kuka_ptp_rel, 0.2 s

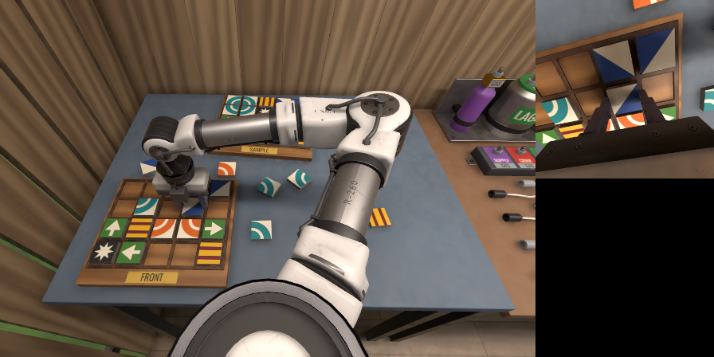R joints 33 96 -97 124 -90 81 91, 596 188 41, 1 0 -100, -2 -100 0, 49. Torso joints 630. Base. Head 0 52. Camera 245 0 595, 62 0 -79, 0 -100 0

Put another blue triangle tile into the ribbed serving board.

PTP_REL {A1 -0.26, A2 -0.42, A3 -0.78, A4 -0.19, A5 -0.74, A6 -0.40, A7 0.12}
GRIP(39.7)
